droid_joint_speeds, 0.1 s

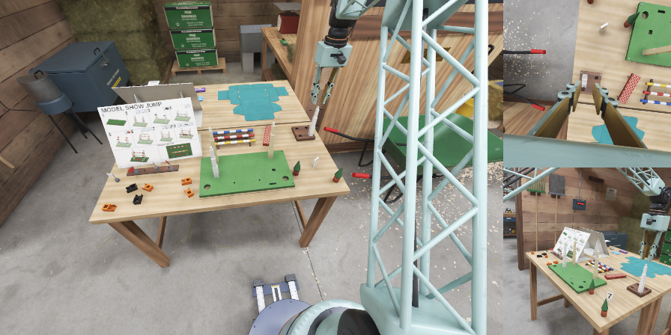R joints 6 48 68 1 65 -16, 976 -91 254, -2 1 -100, -17 99 1, 32. Torso joints 146. Base. Camera 59 212 754, 66 3 -75, 4 -100 0

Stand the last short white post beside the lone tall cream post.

[0.01, 0.01, 0.01, 0.00, -0.02, -0.01, 0.82, 0.000, 0.000, 0.000, 0.00]
